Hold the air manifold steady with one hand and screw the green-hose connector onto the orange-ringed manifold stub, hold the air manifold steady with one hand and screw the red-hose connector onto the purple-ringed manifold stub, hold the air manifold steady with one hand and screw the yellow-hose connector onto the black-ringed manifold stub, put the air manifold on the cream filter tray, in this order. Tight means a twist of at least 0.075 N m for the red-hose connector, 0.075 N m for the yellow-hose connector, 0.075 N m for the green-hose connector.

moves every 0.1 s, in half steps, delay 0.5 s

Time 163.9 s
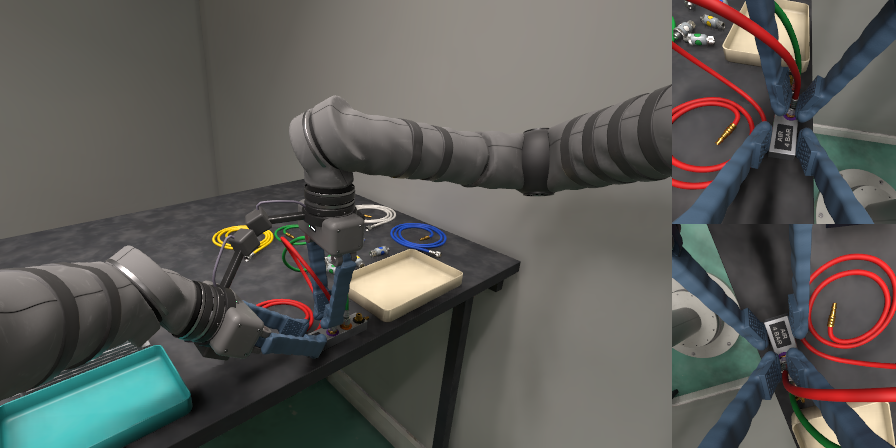C523 R496590372500600500470500595006e574536401 L490595369564559549560500420027e455521262

hold
hold
hold
R500498502500500500513
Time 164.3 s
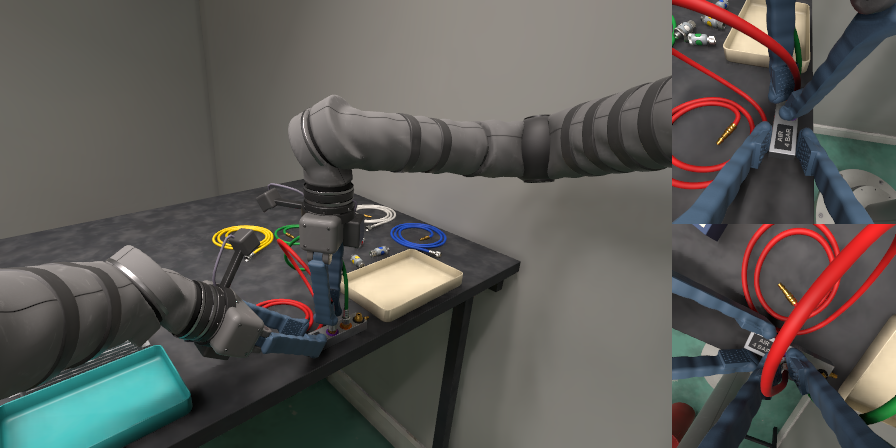C523 R496590374500600500536500593006e574533402 L490595370564559549561500420027e455521262

hold
hold
R500500500
R500500498500494500500
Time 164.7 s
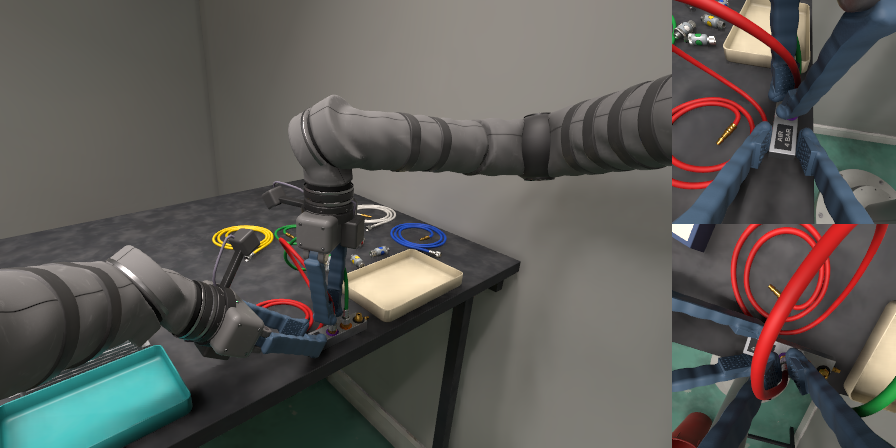C523 R496590374500600500539500592006e574533402 L490595369564559549561500421027e455521262

R500500496500462500500
R500500494500426500500
R500502492500402500500
R500502492500392500500e499524490
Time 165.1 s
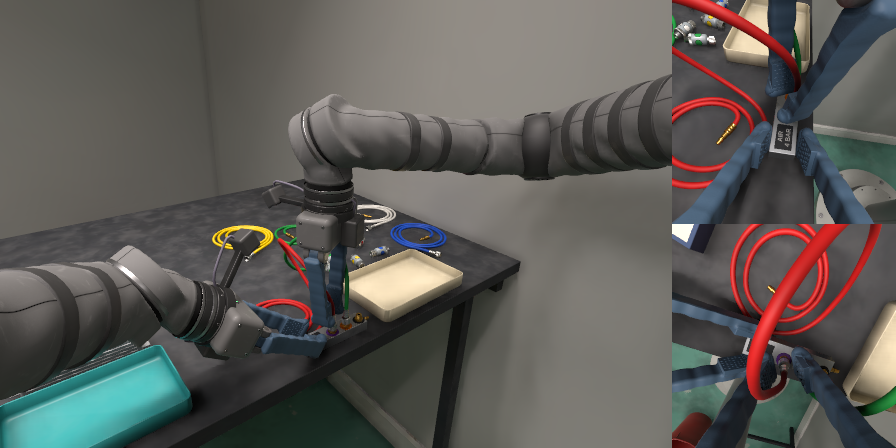C523 R496590374500600500539500592019e574533403 L490595369564559549561500420027e455521262

R500500492500390500500e499526488
R502500494500394500500e501526488
R506504498500414500500e505522490
R510510503502436500500
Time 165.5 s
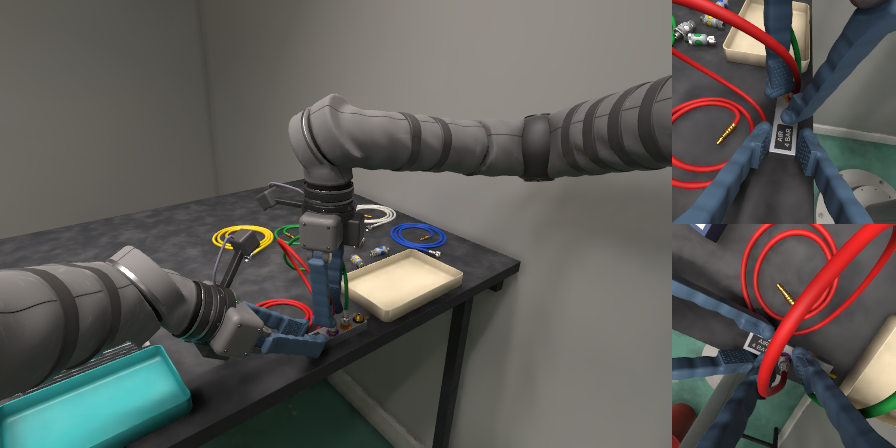C523 R496590373500600500513500599019e574534402 L490595369564559549561500420027e455521262

R510512505502454500500
R508514506502460500500
R504514504500462498500
R502514502500464498500
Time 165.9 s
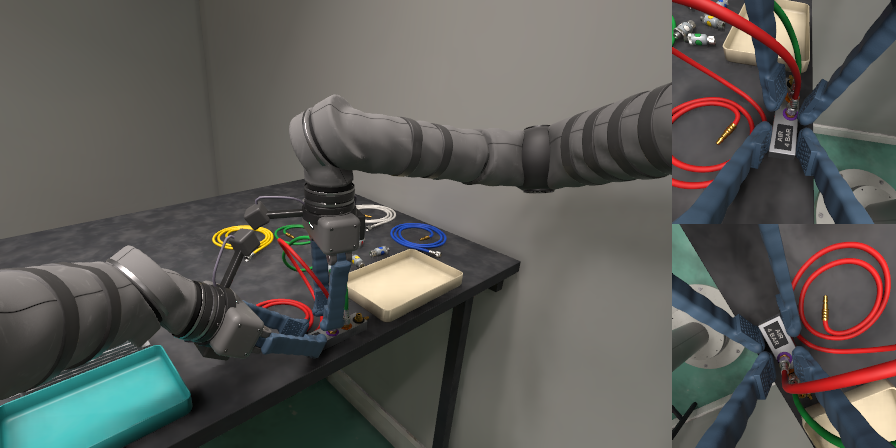C523 R496590372500600499451500587019e574539400 L490595369564559549561500420027e455521262

R500510500500474500500
hold
hold
hold
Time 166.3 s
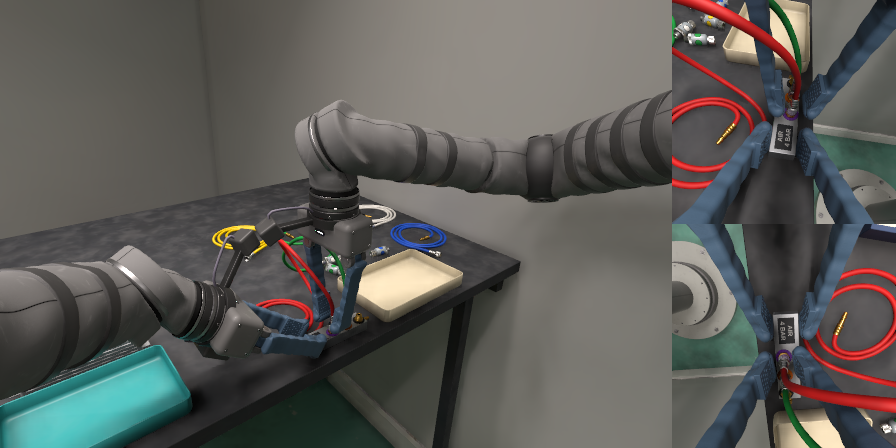C523 R497592373500600500427500568019e576541399 L490595369564559549561500420027e455521262

hold
R500500500500500500481
hold
hold
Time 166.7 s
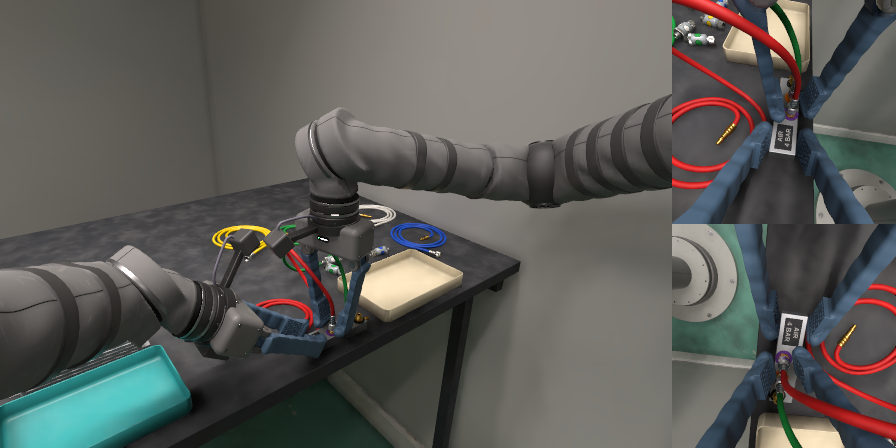C523 R498594373500600500418500557019e576543399 L490595369564559549561500420027e455521262

hold
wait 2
R500500500500516500500
R500500500500546500500
R500500500500558500500e500492504
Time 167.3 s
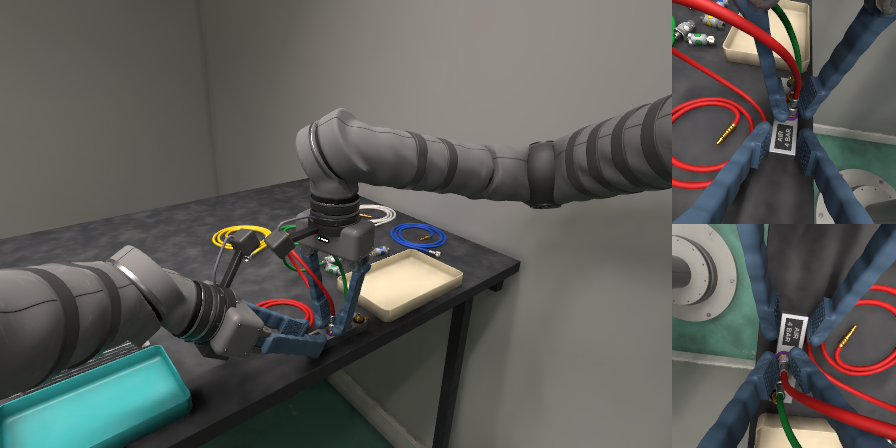C523 R498594373500600500418500557011e576543399 L490595369564559549561500420027e455521262

R500500500500542500500
hold
hold
R500500502500502500500
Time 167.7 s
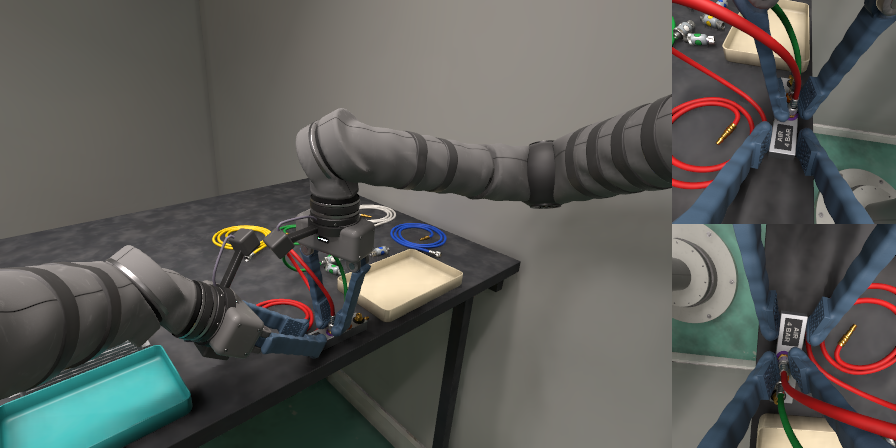C523 R498594373500600500424500564010e576542399 L490595369565559549560500420027e455521262

hold
R500500502500502500527
hold
hold
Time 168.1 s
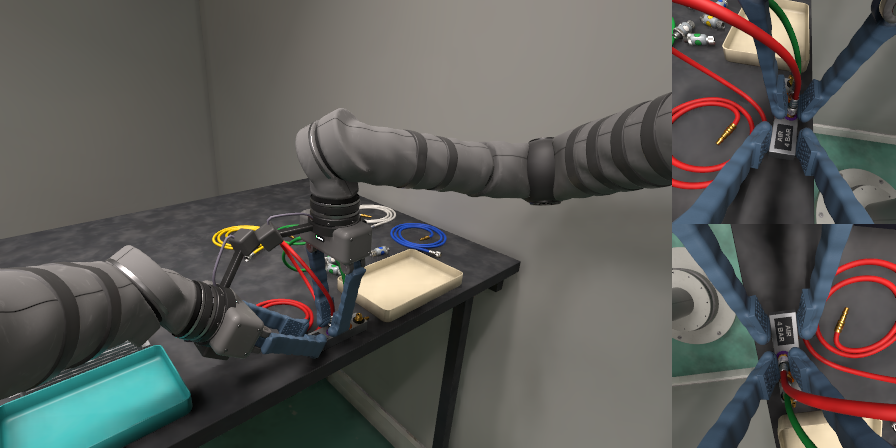C523 R498594373500600500437500577010e576541399 L490595369564559549560500420027e455521262

R500500500500500500500
hold
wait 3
R504492502500506500500
R508476508500516500500
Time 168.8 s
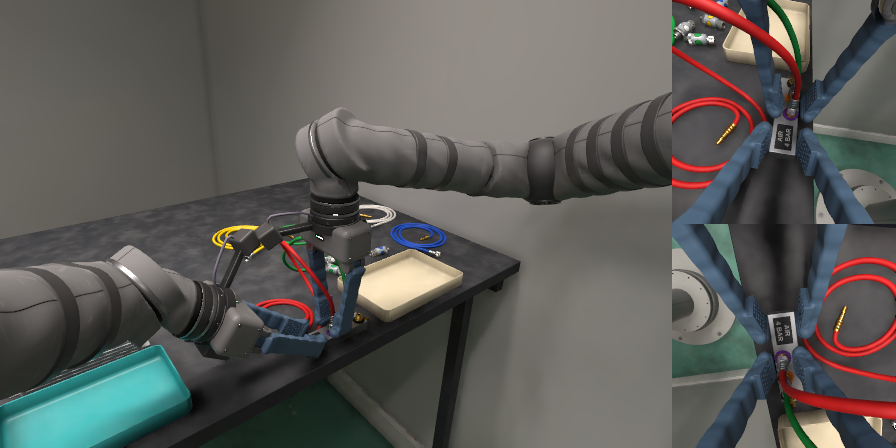C523 R498594373500600500437500578038e576541399 L490595369564559549561500420027e455521262

R511454513500522500500
R509438513500522500500
R503426510500516500500
R497416510
R495410510
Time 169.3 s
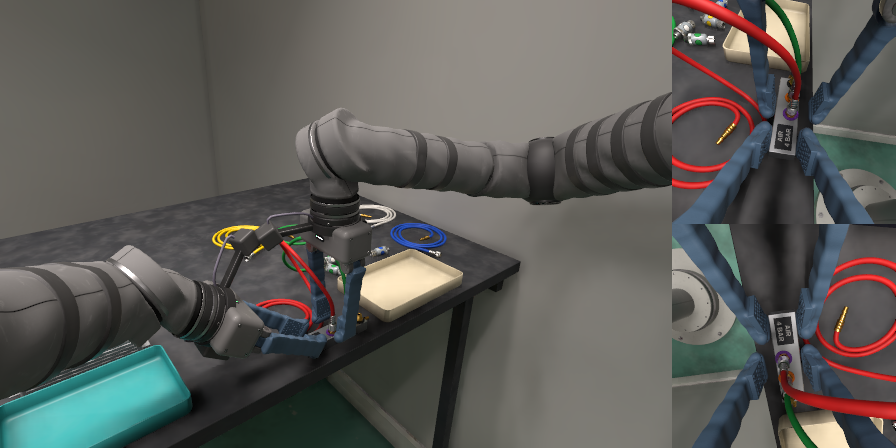C523 R498593373500600500438500579037e577540400 L490595369564559549561500420027e455521262

R495406510e483440515
R496422506
R496452502
hold
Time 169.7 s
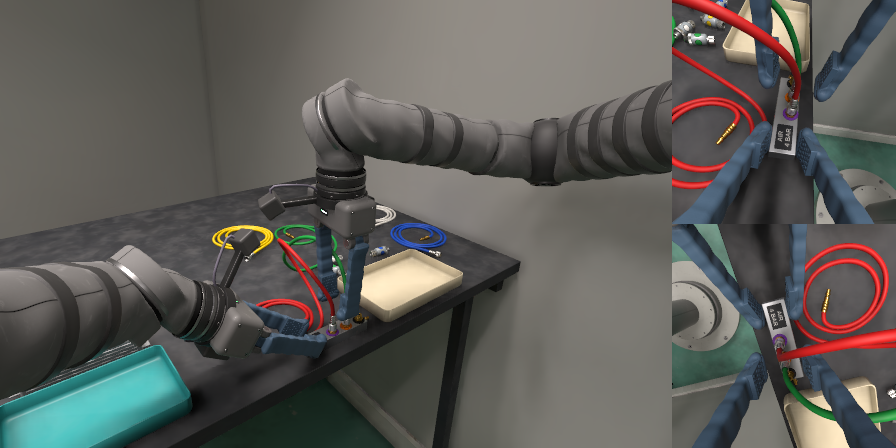C523 R499582375499600500448500585037e576531404 L490595369564559549561500420027e455521262

hold
hold
hold
hold
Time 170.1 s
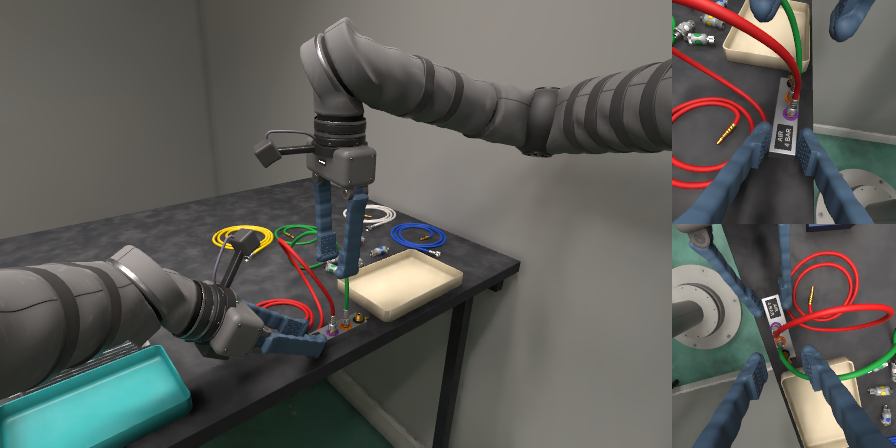C523 R498567377500600500448500586037e574522406 L490595369564559549561500420027e455521262

hold
hold
R489488521492512504496
R480476541483526509500
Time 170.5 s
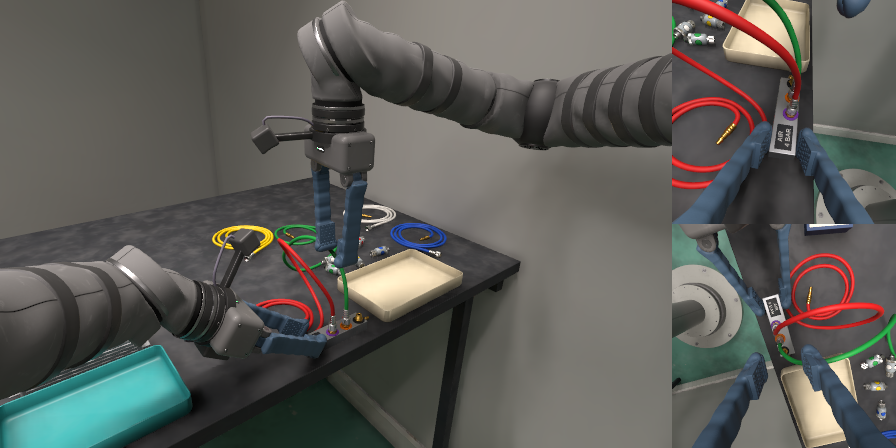C523 R498566377500600500449500586037e574522406 L490595369564559549561500420027e455521262

R471466559477536511500
R471464561475540513500
R469462562475540513500
R469462560475540513500
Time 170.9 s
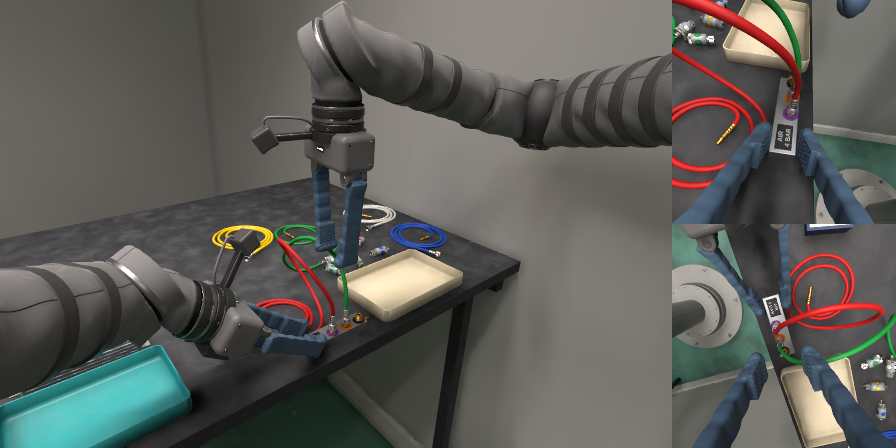C523 R498566377500600499450501586037e574522406 L490595369564559549561500420027e455521262

R467462560477540513500e508500502
R467462560477538513500
R469464560477538513500
R471466557475538511500
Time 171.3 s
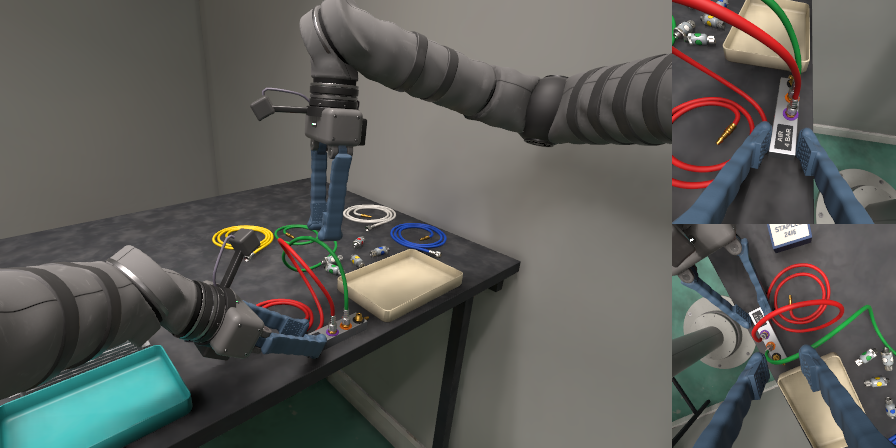C523 R493559387491599486470511595033e578520407 L490595369564559549561500420027e455521262

R475472547474536507500
R482478533470532500500
R489488519466528494500
R493494510464526490500
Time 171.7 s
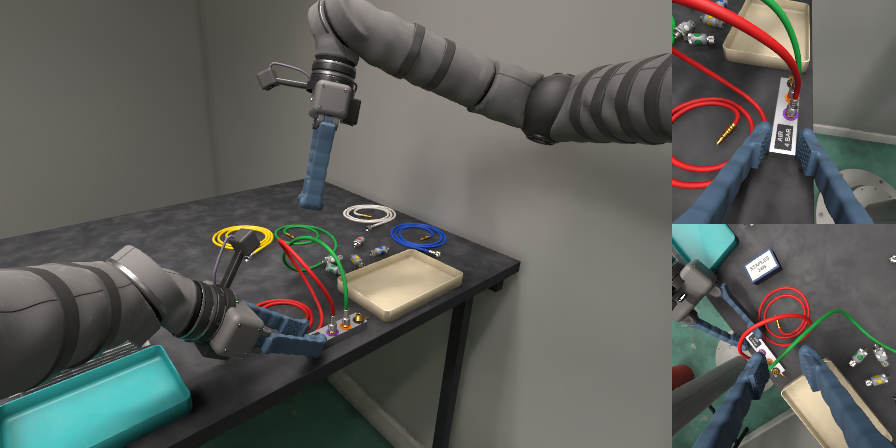C523 R487553398480595475492524597033e579520407 L490595369564559549561500420027e455521262

R496500504463524488500
R496500502463524488500
R496500502461524488500
R498498504461524488500
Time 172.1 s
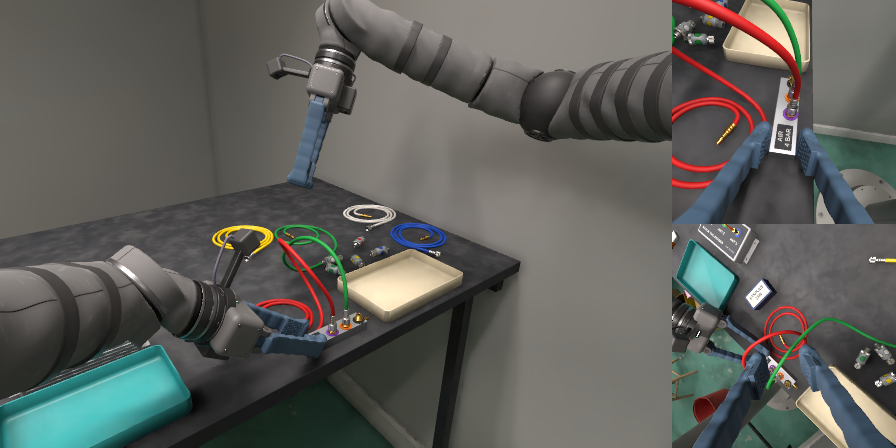C523 R483549405472589463510541591033e577518407 L490595369564559549561500420027e455521262

R498500504461524486500
R498500504463524486500
R496500502463522486500
R496500502461522488500
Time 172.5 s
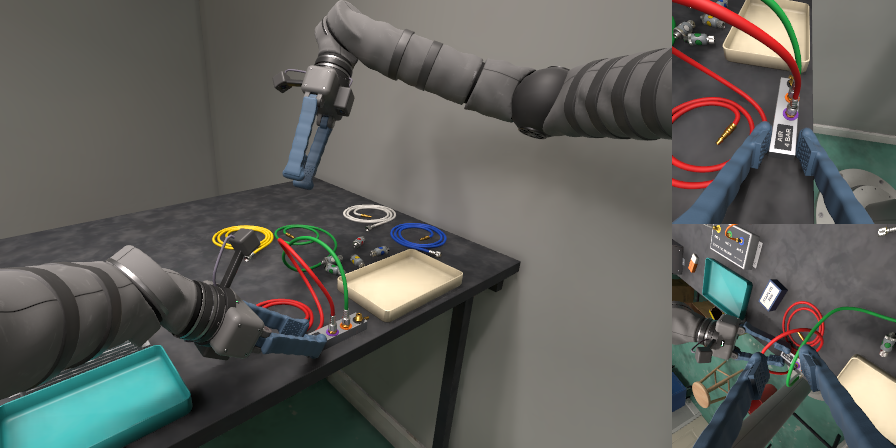C523 R483548405472580447527559576033e575517407 L490595369564559549561500420027e455521262

R496498504461522488500e483528489
R496498504461524488500e477550483
R496498504461524486500e471564474
R496500502461524486500e469564472
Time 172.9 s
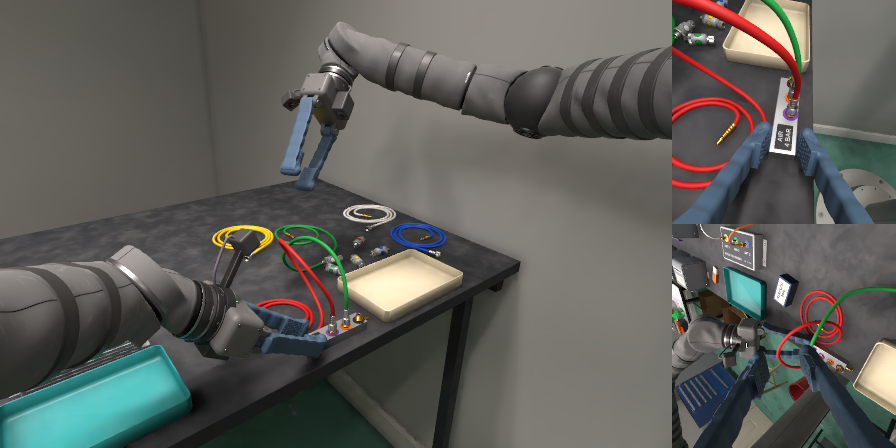C523 R482548406470569434542572556033e572518407 L490595369564559549561500420027e455521262

R496500504461522486500e471558472
R496502504461522488500e475552473
R496500504461522488500e483544477
R496500504461524486500e495540482
